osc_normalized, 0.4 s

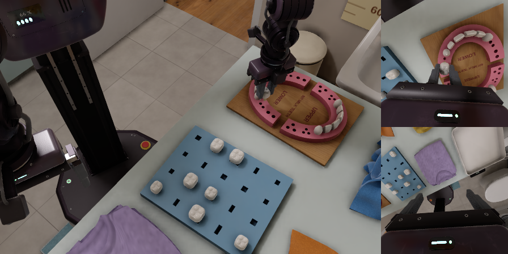R 487 -133 332, 1 1 -100, 1 -100 -1, 110. L 335 434 93, -1 0 -100, 8 100 0, 23. Base. Camera 788 -42 831, -50 27 -82, 49 87 -1

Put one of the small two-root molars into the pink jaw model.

[0.002, 0.001, -0.001, 0.000, 0.000, 0.000, -1.00, 0.001, -0.001, -0.181, 0.000, 0.000, 0.000, 1.00, 0.000, 0.000, 0.000]
